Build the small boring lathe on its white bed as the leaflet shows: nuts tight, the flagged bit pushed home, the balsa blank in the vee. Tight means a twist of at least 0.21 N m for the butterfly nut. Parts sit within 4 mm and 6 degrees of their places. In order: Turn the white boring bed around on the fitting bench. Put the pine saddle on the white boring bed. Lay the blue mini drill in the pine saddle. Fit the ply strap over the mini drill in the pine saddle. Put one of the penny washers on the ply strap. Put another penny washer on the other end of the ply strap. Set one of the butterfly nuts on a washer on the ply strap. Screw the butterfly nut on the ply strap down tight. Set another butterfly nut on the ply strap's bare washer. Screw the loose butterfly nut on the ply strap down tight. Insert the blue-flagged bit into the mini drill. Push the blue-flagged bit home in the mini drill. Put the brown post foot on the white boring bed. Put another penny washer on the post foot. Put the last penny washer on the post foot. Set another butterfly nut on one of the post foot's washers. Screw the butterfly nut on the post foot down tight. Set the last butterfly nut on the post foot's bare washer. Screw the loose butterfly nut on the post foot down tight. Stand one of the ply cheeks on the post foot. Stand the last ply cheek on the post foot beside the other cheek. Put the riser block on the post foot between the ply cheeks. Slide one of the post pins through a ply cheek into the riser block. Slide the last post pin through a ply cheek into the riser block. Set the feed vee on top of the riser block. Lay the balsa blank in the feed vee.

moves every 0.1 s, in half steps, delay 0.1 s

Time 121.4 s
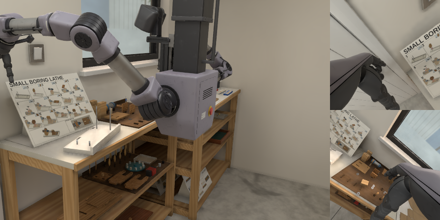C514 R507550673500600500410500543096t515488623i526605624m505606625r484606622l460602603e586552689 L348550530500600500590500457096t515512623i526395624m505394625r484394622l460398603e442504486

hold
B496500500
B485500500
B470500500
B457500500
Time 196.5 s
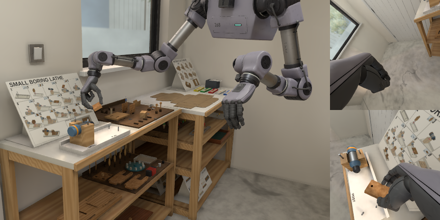C514 R420589597550585481415542467035t515522624i523571625m505571625r488543556l472540550e494538641 L560572485512599488585496552000t515459624i521449625m505450625r489449622l471448609e635551549

R493484390484450525500
R493484390484450527500t502520495m500487496
R493484392484452531500
R493484398484454531500
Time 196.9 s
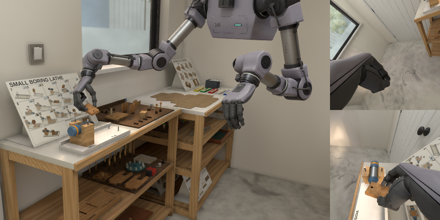C514 R418586574539591487429521433032t516523624i522567625m505572625r488543556l472540550e492534625 L560572485512599488585496552000t515459624i521449625m505450625r489449622l471448609e635551549

R494486408486458527500
R495496428487468521500
R497512456493482514500
R501520480497492508500
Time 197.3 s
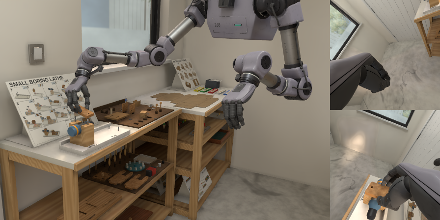C514 R416583555525596487450501413031t516524624i522567625m505572625r488543556l472540550e489528613 L560572485512599488585496552000t515459624i521449625m505450625r489449622l471448609e635551549

R500512494498496502500
hold
hold
Rt500519495m500487495
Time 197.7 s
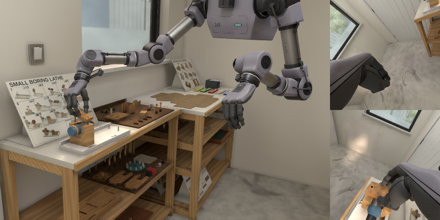C514 R416586552523596487454498411031t516524624i522567625m505572625r488543556l472540550e488526611 L560572485512599488585496552000t515459624i521449625m505450625r489449622l471448609e635551549

R498498502496500496500
R496496504487498491500
R492494507481496485500
R492494507479496483500
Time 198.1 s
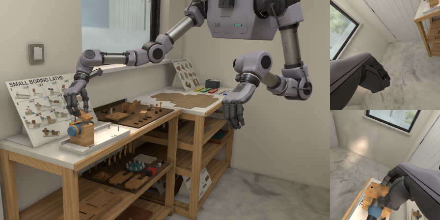C514 R416586552526595483454496411030t515524624i522567625m505572625r488543556l472540550e486525612 L560572485512599488585496552000t515459624i521449625m505450625r489449622l471448609e635551549

R492494505481498485500
R498500504487498491500
R500502502494500494500
hold
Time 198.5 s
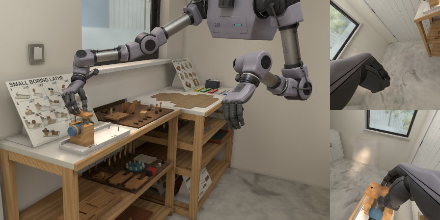C514 R415585553535589472456489411030t515524624i522566625m505572625r488543556l472540550e478514613 L560572485512599488585496552000t515459624i521449625m505450625r489449622l471448609e636551549

Re492482495
hold
hold
hold
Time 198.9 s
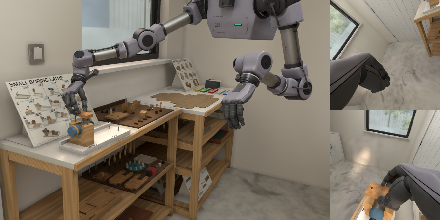C514 R416585553536589471455489411030t515524624i522566625m505571625r488543556l472540550e476510612 L560572485512599488585496552000t515459624i521449625m505450625r489449622l471448609e636550549

hold
hold
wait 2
R502500502e502516506 B501501500
R502500506e513532513 B502502500
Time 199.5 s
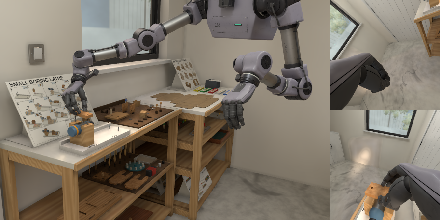C514 R416585553536589471455489411029t515525624i522566625m505571625r488543556l472540550e476510612 L560572485512599488585496552000t515459624i521449625m505450625r489449622l471448609e636550549

R505500510e519544521 B504502500
R507500514e522546523 B506503500
R509500517e522544527 B509505500
R511500521498500498500e520538529 B510506499
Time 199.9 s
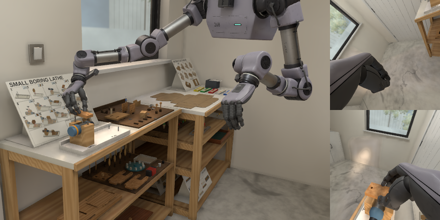C514 R416585553536589471455489411029t515525624i522566625m505571625r488543556l472540550e479518614 L559573483512599488585496552000t515459624i521449625m505450625r489449622l471448609e635550547

R512500523e520536531 B512507499
R512500529 B512507500
R514500527 B513508500
R514500527 B514508500
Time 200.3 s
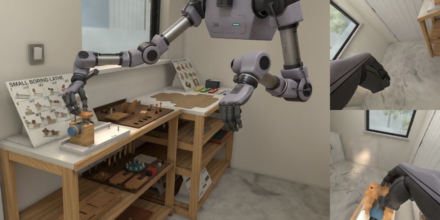C514 R416585553536588470455489411028t515525624i522566625m505571625r488543556l472540550e481526615 L556572478512599488585496552000t515459624i521449625m505450625r489449622l471448609e632551542

R512500529 B514508499
R512500527 B513507499
R514502527 B512507499
R512500523 B511506500
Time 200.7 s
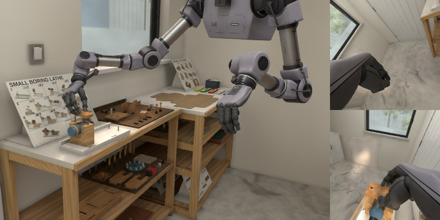C514 R416585554536588470455489412028t515525624i522566625m505571625r488543556l472540550e482532616 L553572472512599488585496552000t515459624i521449625m505450625r489449622l471448609e629551536

R509500521 B510506500
R507500516 B508505500
R507500512 B506504500
R505500508 B504502500
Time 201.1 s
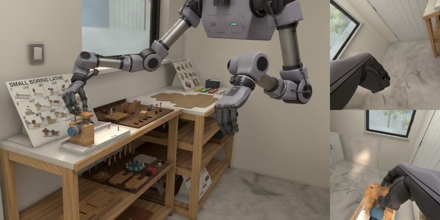C514 R416585554536588470455489412028t515525624i522566625m505571625r488543556l472540550e483535617 L551572468512599488585496552000t515459624i521449625m505450625r489449622l471448609e627551532

R502500506
Rm500486495
hold
R500500498
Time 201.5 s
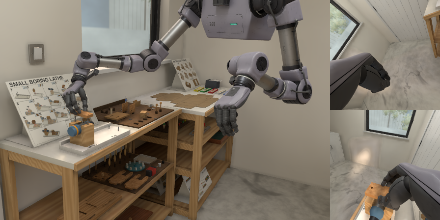C514 R416585554537588470455489412028t515525624i522566625m505571625r488543556l472540550e483535617 L551572467512599488585496552000t515459624i521449625m505450625r489449622l471448609e627551531

hold
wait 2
R498502496495500492500
R498504494491500485500
R496502496493500488500
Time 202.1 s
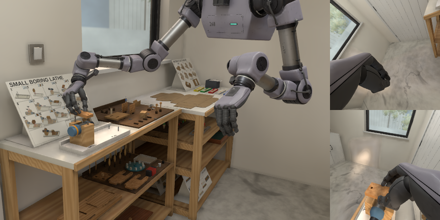C514 R416585553538587469455489412028t515525624i522566625m505571625r488543556l472540550e482534616 L551572467512599488585496552000t515459624i521449625m505450625r489449622l471448609e627551531

R498502498
hold
hold
hold
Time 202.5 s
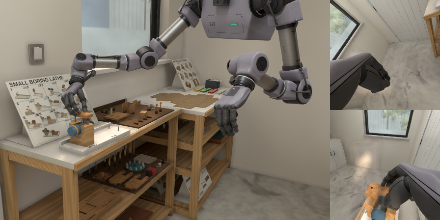C514 R415585553543584466454488412028t515525624i522566625m505571625r488543556l472540550e479532615 L551572467512599488585496552000t515459624i521449625m505450625r489449622l471448609e627551531

R500504500
R500508500
R500510500
R500512500
R500512500
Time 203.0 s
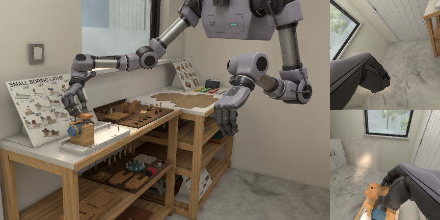C514 R415587553543584466454488412028t515525624i522566625m505571625r488543556l472540550e479532615 L551572467512599488585496552000t515459624i521449625m505450625r489449622l471448609e627551531

R500510500
hold
hold
hold
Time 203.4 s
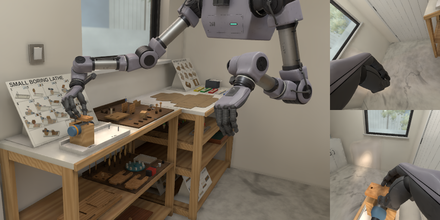C514 R416589553543584467454488412028t515525624i522566625m505571625r488543556l472540550e479531614 L551572467512599488585496552000t515459624i521449625m505450625r489449622l471448609e627551531

R500514500t500517495i500495499
R500526500
R500526500
R500518500
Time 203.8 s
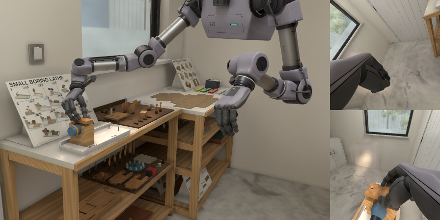C514 R416592553543584466454488412028t515525624i522566625m505571625r488543556l472540550e478530613 L551572467512599488585496552000t515459624i521449625m505450625r489449622l471448609e627551531

R500510500
hold
R500502500
hold
Rt501514497i500496499m500490496
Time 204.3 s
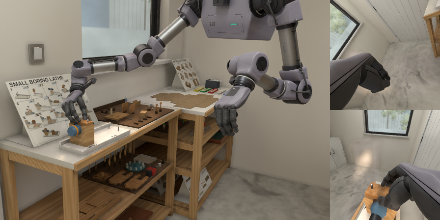C514 R416594553543584467454488412029t515524624i522566625m505571625r488543556l472540550e477529611 L551572467512599488585496552000t515459624i521449625m505450625r489449622l471448609e627551531

Rt500505499i500499500m500496499
Rt500501500i500501500m500501500
Rt499500500
Ri500501500
Rt499500500i500502500m500501500
Rt499498500i500504500m500502500
Rt500494500i501509500m500507500r500499503l500499502
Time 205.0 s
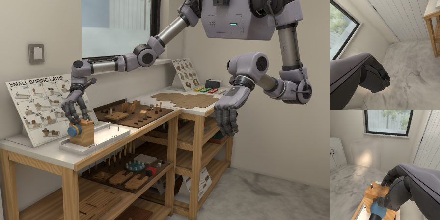C514 R415594553543584467454488412034t515522624i522567625m505573625r488543556l472540550e477529611 L551572467512599488585496552000t515459624i521449625m505450625r489449622l471448609e627551531

Rt500492500i501509500r500499505l501498505
Rt500491500m500503500r500499505l501498506
Rt500491500i500503500r500499505l500498505
Rt500491500r500499505l500499504
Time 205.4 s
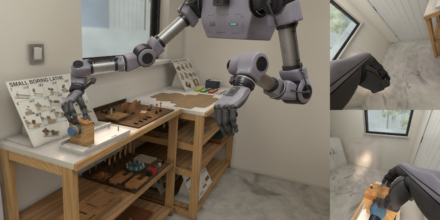C514 R415594552543584466454488412044t515519624i523577625m505580625r488541561l473538555e477529611 L551572467512599488585496552000t515459624i521449625m505450625r489449622l471448609e627551531

R502500502t499491501m500499500r500499504
R502486502t499490501l500500502
R502472504
R500460502t500501500
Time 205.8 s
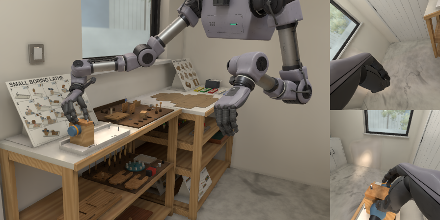C514 R416593553543584467454489412052t515511624i523578625m505579625r489540566l473537559e477530612 L551572467512599488585496552000t515459624i521449625m505450625r489449622l471448609e627551531

R500460500t501505500
R500474500t501506500
hold
Rt500502500
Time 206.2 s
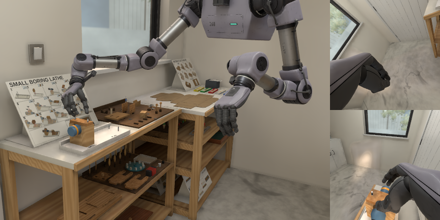C514 R415586553542584467454488412051t515512624i523578625m505578625r489540566l473537559e480532615 L551572467512599488585496552000t515459624i521449625m505450625r489449622l471448609e627551531

hold
Ri500501500
Rt500498500i501505501m500495498
Rt500489501i501513502m500479488
Rt500480500i502517501m500468468
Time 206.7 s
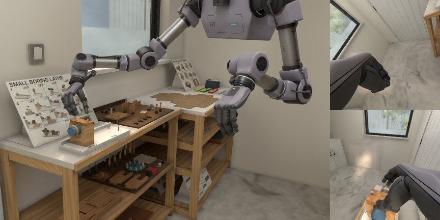C514 R416585553543584467454488412049t515514624i524581626m505575624r489540566l473537559e479532615 L551572467512599488585496552000t515459624i521449625m505450625r489449622l471448609e627551531

Rt500477499i502521499m500473459
Rt500483498m500486467
Rm500497484
Rm500498493
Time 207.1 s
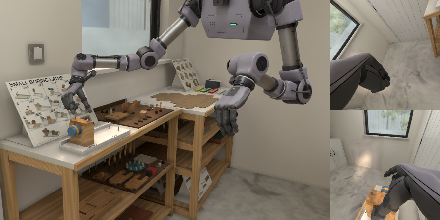C514 R416585553543584467454488412069t515489624i526604625m505543581r489540566l473537559e479532615 L551572467512599488585496552000t515459624i521449625m505450625r489449622l471448609e627551531

Ri500501500m500500495
hold
Rm500501498
B500502496
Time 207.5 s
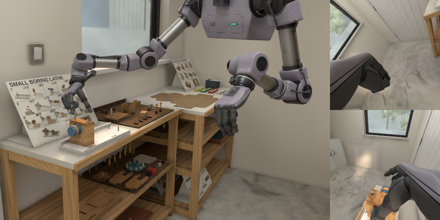C514 R416585553543584467454488412071t515488623i526605624m505543575r489540566l473537559e479532615 L551572467512599488585496552000t515459624i521449625m505450625r489449622l471448609e627551531

B499509484
B498520466
B497529449
B498534439
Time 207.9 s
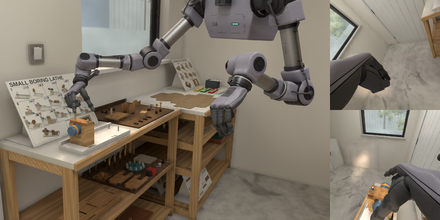C514 R417585560540584464448488415071t515488623i526605625m505543574r489540566l473537559e483532617 L547573465511599487589496546000t515459624i521449625m505450625r489449622l471448609e627551526

B498536437
B498532445
B498525456
B499513475
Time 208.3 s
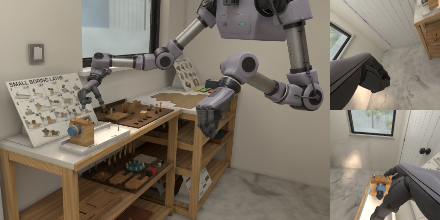C514 R424586575534584457434488425071t515488623i526605625m505543574r489540566l473537559e499532621 L536572460509599485595496530000t515459624i521449625m505450625r489449622l471448609e624551506

hold
hold
hold
hold
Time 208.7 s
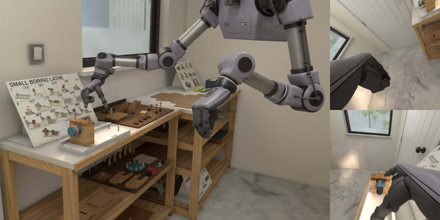C514 R425585578532584456432488427071t515488623i526605625m505543574r489540566l473537559e503532622 L533572460508599486596496528000t515459624i521449625m505450625r489449622l471448609e623551502

hold
R507506520504502502500t500506501i500498500
R515514541506504504500t500509501i499495501
R524526569510506507500t500511501i499492501
R527530582515506509500t500511499i499491500
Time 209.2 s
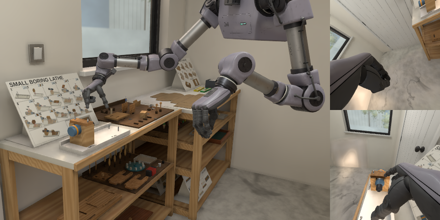C514 R427587582531585458432489428065t515493624i526602625m505543574r489540566l473537559e506534625 L534572460508599486596496528000t515459624i521449625m505450625r489449622l471448609e623551502

R532532590517508509500t500511494i499490500
R532532590515508509500t500511490i499490496
R534534594515508509500t500510486i499490491
R532534592515508509500t500510489i499490487
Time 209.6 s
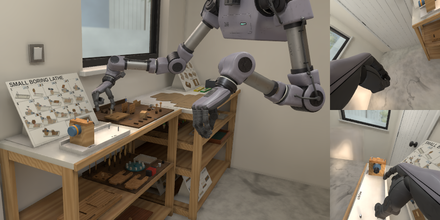C514 R433594601523591466428492431043t515508619i524589625m505543574r489540566l473537559e517539638 L534572460508599486596496528000t515459624i521449625m505450625r489449622l471448609e623551501

R532534592517508509500t500510494i499491488
R532534592517508509500t500510498i499491493
R532534592517508509500i499490497
R532534592515508509500i499494500
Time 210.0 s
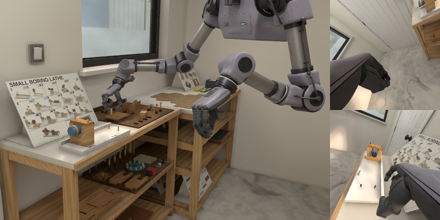C514 R439601621515596476425495434024t515521609i524576610m505543574r489540566l473537559e528539652 L534572460508599486596496528000t515459624i521449625m505450625r489449622l471448609e623551501

R532534592515508509500i499495500
R532534592517508509500i500496500
R534534592517508509500
R532534590517508509500t500501500
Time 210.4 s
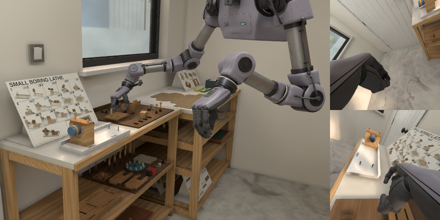C514 R445608640508599486421498438016t515525609i523568610m505543574r489540566l473537559e536535663 L534572460508599486596496528000t515459624i521449625m505450625r489449622l471448609e623551501

R529530582514508507500t500500499i500498499
R524524569512506507500t501504499i500494498m500500498r500500498l500500498
R517520553510504505500t500501500i500501500m500501500r500500501l500501500
R512516537506504504500i500502501m500500501r500500501l500500501
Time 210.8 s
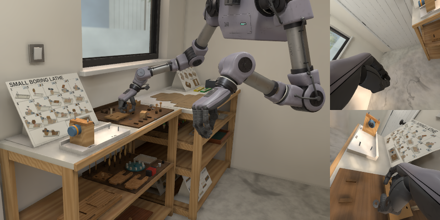C514 R451614658502600497418499442013t516526608i522564609m505544574r489540565l473537559e542531670 L534572460508599486596496528000t515459624i521449625m505450625r489449622l471448609e623551501

R507508520504502502500m500500501l500500501
hold
R500500500
hold
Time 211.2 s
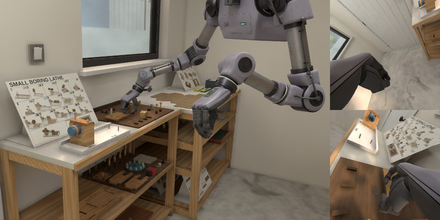C514 R453616664500600500417500444013t516527608i523566610m505544574r489540566l473538560e544530672 L534572460508599486596496528000t515459624i521449625m505450625r489449622l471448609e623551502

hold
R502504498
R502508496
R502512494
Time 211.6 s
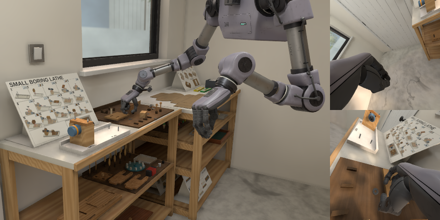C514 R453616663500600500417500444013t516527608i523566610m505544574r489540566l473538560e544531671 L534572460508599485596496528000t515459624i521449625m505450625r489449622l471448609e623551502

R502512494
R504512494
R502510496
R502510496
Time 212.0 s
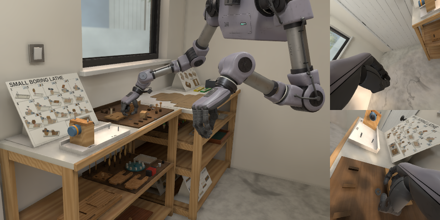C514 R454619662500600500417500444013t516527608i523566610m505544574r489540566l473538560e544532669 L534572460508599485596496528000t515459624i521449625m505450625r489449622l471448609e623551502

R502510496
R502510496
R502510498
R500512498
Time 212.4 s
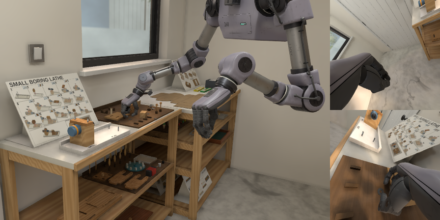C514 R454621661500600500417500443013t516527608i523566610m505544574r489540566l473538560e543534668 L534572460508599485596496528000t515459624i521449625m505450625r489449622l471448609e623551502

R500512498
R500512498
R502510500
hold
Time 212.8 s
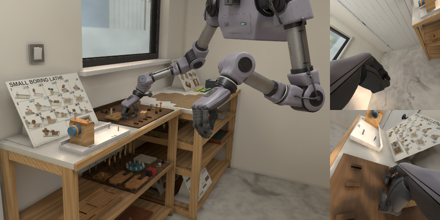C514 R454624661500600500417500444013t516527608i523566610m505544574r489540566l473538560e542535666 L534572460508599485596496528000t515459624i521449625m505450625r489449622l471448609e623551502

R500502500
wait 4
R500502502
hold
R500500500
hold
hold
Rm500499500
hold
hold
hold
R500504500
R500506500
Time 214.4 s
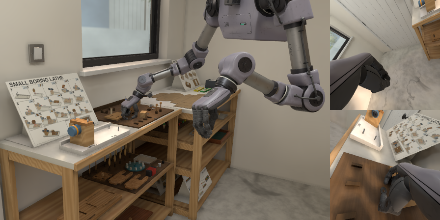C514 R454624661500600500417500444013t516526608i523566610m505543574r489540566l473538560e542535666 L534572460508599485596496528000t515459624i521449625m505450625r489449622l471448609e623551502

R500500500m500501500
hold
Ri500501500
hold
